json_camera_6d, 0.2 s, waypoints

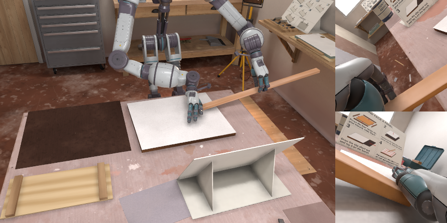R 150 51 1591, 3 99 15, -19 15 -97, 32, tips 63 131 91, 37 177 119, 6 189 125. L 517 -137 1622, 15 80 58, -28 -53 80, 28, tips 20 -32 153, 30 -80 154, 6 -81 154. Base. Camera 1678, 2 -82 -57
{"right": {"position": [0.150, 0.051, 1.591], "rotation": [0.981, -0.002, -0.193, -0.190, 0.149, -0.970], "gripper": 0.032, "thumb": [0.063, 0.131, 0.091], "index": [0.037, 0.177, 0.119], "middle": [0.006, 0.189, 0.125]}, "left": {"position": [0.517, -0.137, 1.622], "rotation": [-0.947, 0.287, -0.147, -0.284, -0.527, 0.801], "gripper": 0.028, "thumb": [0.020, -0.032, 0.153], "index": [0.030, -0.080, 0.154], "middle": [0.006, -0.081, 0.154]}, "base": [0.000, 0.000, 0.000]}

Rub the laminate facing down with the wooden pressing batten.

{"right": {"position": [0.201, 0.064, 1.622], "rotation": [0.986, 0.062, -0.152, -0.158, 0.096, -0.983], "gripper": 0.034, "thumb": [0.067, 0.130, 0.092], "index": [0.037, 0.177, 0.120], "middle": [0.006, 0.189, 0.126]}, "left": {"position": [0.568, -0.142, 1.635], "rotation": [-0.946, 0.287, -0.152, -0.289, -0.529, 0.798], "gripper": 0.013, "thumb": [0.026, -0.061, 0.145], "index": [0.029, -0.063, 0.148], "middle": [0.006, -0.072, 0.151]}, "base": [0.000, 0.000, -0.001]}
